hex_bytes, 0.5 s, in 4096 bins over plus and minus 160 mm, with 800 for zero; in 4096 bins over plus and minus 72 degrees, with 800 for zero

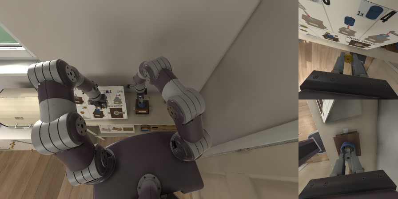R -60 732 454, 0 100 0, -1 0 100, 23. L -324 697 367, 0 100 -1, 100 0 9, 25. Camera 1701, 0 85 52, 100 0 0

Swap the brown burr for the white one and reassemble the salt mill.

7F67FE859800800800FFF7FE8057FE800800800FF1
